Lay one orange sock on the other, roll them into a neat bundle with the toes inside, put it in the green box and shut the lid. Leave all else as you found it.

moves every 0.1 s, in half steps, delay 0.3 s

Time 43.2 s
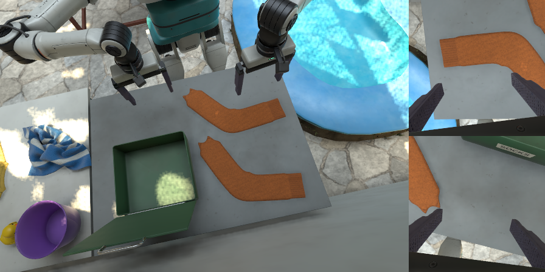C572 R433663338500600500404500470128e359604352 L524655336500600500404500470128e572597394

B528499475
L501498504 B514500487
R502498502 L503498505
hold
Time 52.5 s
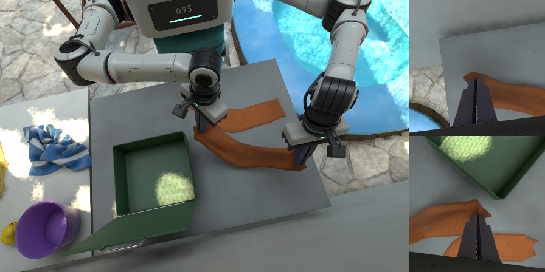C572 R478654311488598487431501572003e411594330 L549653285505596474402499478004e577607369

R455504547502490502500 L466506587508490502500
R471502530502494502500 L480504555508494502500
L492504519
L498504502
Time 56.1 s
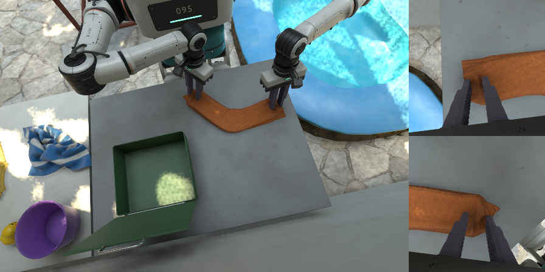C572 R470682354489599487423500564043e412604328 L547683339506598480405500468021e599620402

R502500500 L500466500
R502500500500500498500 L500488500
hold
hold
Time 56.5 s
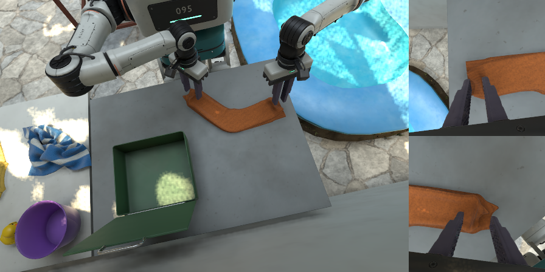C572 R470680354499600491423505564050e403605327 L548671339506598480405499468021e599616402

R499516496 L496502489498502502539
R500530492 L492502480493504505500
R499530494 L489502469487504505500
R500522498 L484500460482506508500
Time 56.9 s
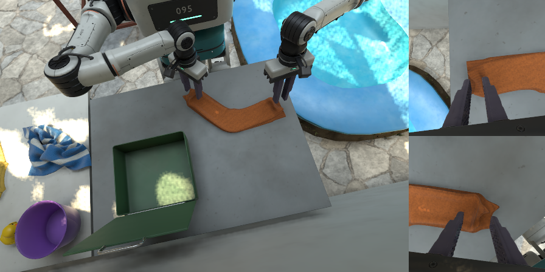C572 R470680354500600491423505564050e403605327 L548671340506598480405500468021e599616402

R500516502 L479496446475510509500
R500510500500500500490 L475492437469514511500
R500506500500500500490 L471484430464518513500
R500504500500500500490 L471478428461518512500
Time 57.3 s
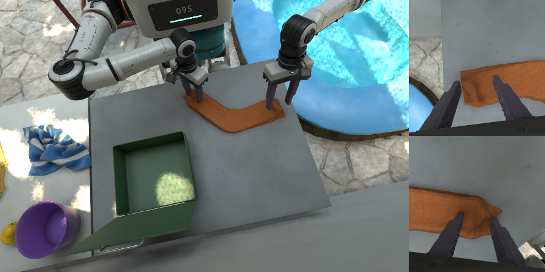C572 R470686353499600491423505564050e403609327 L544671331500595469404491473060e599618403

L470472432459520509500
R500504500500500500490 L467466437459522507500
R500504500500500500490 L467462446459522507500
R500504500500500500490 L468458452459522507500e506504520
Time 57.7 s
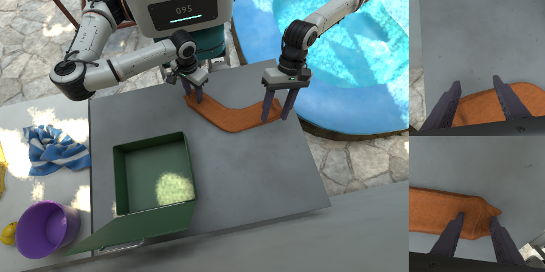C572 R470687353500600491423505564040e403609327 L538668316487583446403478489060e600621406

L466452462460524505500
R498504500502500500490 L464448469458526503500
R498504500502500500490 L462450477458526503500
R498502500500500502490 L462450487461526501500
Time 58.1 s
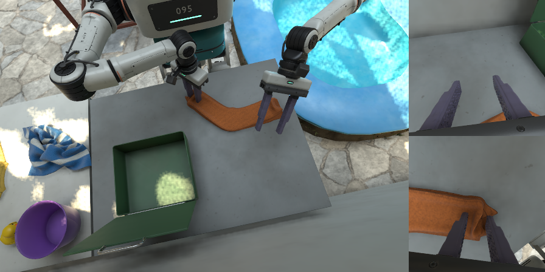C572 R470687353500600491423506564030e403609327 L531659305472563427405473514060e601622409

R500496500 L462448498461528501500
R502488498500500502490 L460448505461528501500
R508474493500500500490 L462454512463526500500
R513464489500500500495 L465460519467524499500
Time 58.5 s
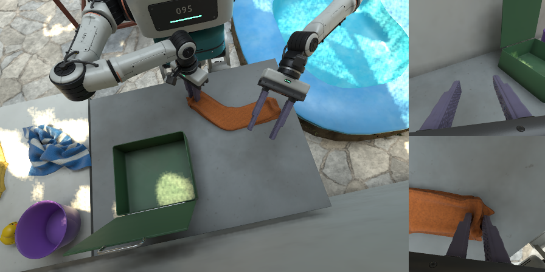C572 R470686353500600491423505564020e403609327 L522647301455538419411480540060e601624413

R515454487500500500495 L473468521473520500500
R515448487 L479474520479516502500
R515448487 L484482517485512501500
R513456489 L487488511490508500500
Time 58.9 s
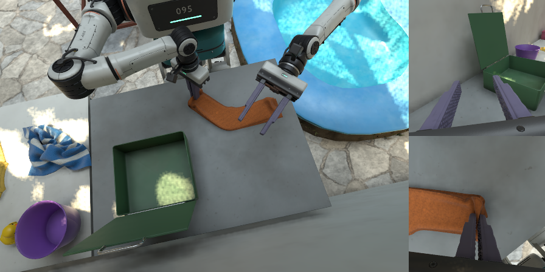C572 R472680351499600491423505564005e404605327 L514638304440517422420494560060e602624415

R508476493500500500490 L492494507494504499500
R502492498
hold
hold
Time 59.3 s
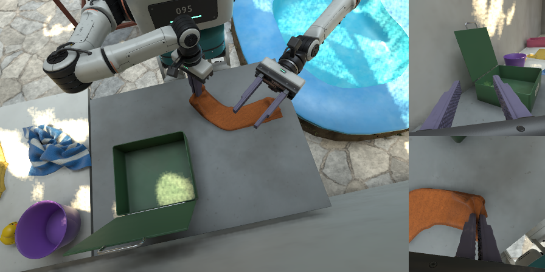C572 R475670349499600491423505564005e405601328 L511634307434509425425500566060e602622416

R512472472496502491500e481484504
R522444446490504479500
R525432436489504477500
R527432436487502477500
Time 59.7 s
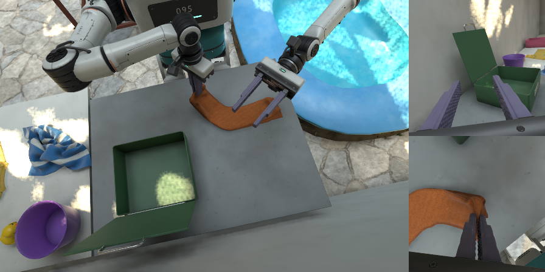C572 R475669349499600491423505564005e405601328 L511634307434509426425501567060e602622416

R528432437487502477500
R527434436489504477500
R525440432489504477500
R528444428488504479500
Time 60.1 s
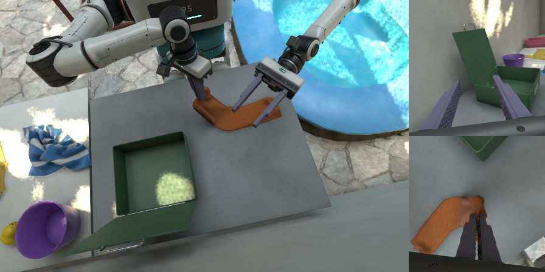C572 R480656336515598484427522565005e397597330 L511634307434509426425501567060e602622416

R529450425490504481500
R530454423490502481500
R528460422490502481500
R530460423489504483500
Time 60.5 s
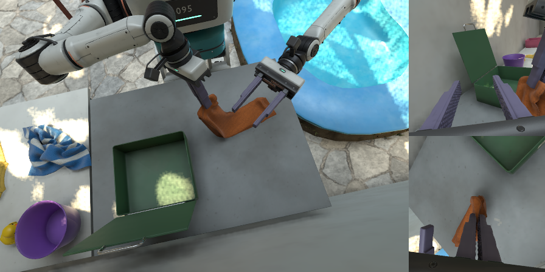C572 R487640319531591474435540564004e393596331 L511634307434509426425501567060e602622416

R528464437491504486500 L495502495500502500500
R526472455492502488500 L492502492
R524482477 L487502487500502500500
R521490498497500495500e512490503 L481502483500504500500
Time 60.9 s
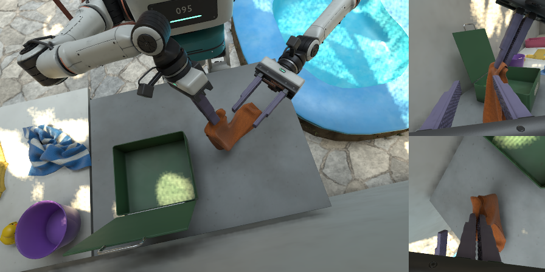C572 R493631302542585468442552562004e394597330 L511634307434509426426501567060e602622415

R520494513 L481502484500504500500
R518496518 L481500484500504500500
R520496521 L485502486
R518498518 L492502490500502500500
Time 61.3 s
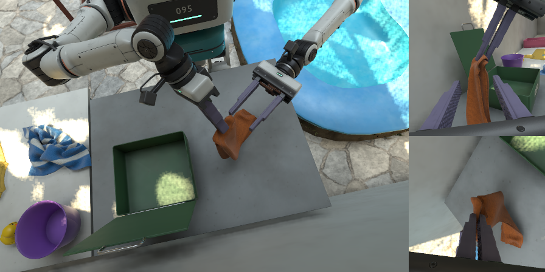C572 R498628298546582465445557561004e397596331 L507635304432509428427501569060e601622410

R510498510 L497502495
hold
L500500500
R502500500
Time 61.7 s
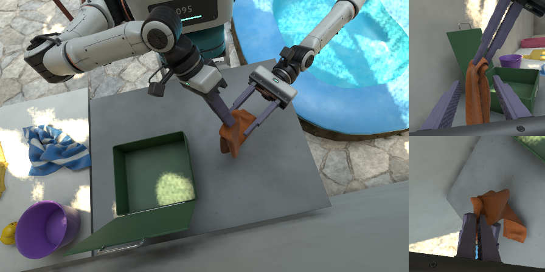C572 R502627302546582465445557561004e400594331 L504635301430509429429501570060e600621406

hold
hold
hold
hold
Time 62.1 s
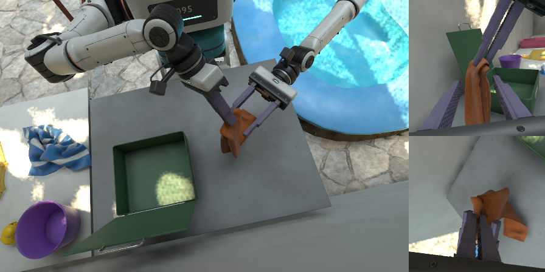C572 R502627302546582465445557561004e400594331 L504635301430509429429501570060e600621406

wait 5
L500500500500500500460
L500500500500500500460
L500500500500500500460
hold
L500500500500500500461
hold
hold
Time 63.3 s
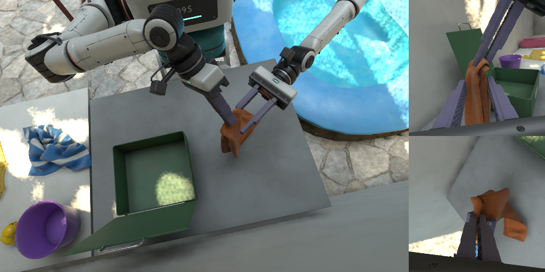C572 R502627302546582465445557561004e400594331 L504635301430509429429501570020e600621406

hold
hold
hold
hold
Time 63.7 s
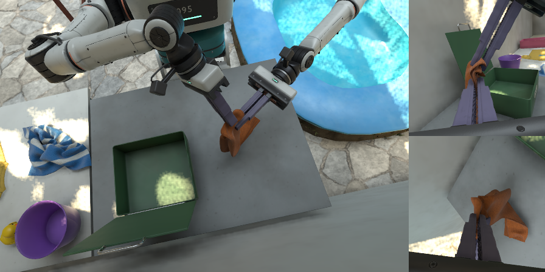C572 R502627302546581465445557561004e400594331 L504635302430509429429501570004e600621406

R497500503500500500525
hold
hold
hold
hold
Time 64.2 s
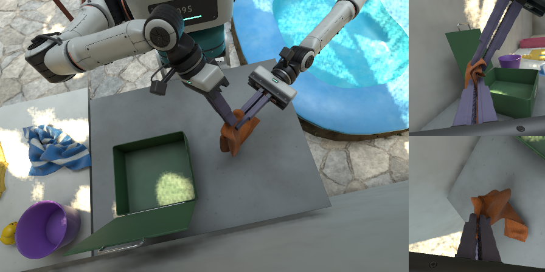C572 R502627302546581464446558561004e400594331 L504635302430509429429501571004e600621406

R500500500
R496494501
R487482503
R478474505
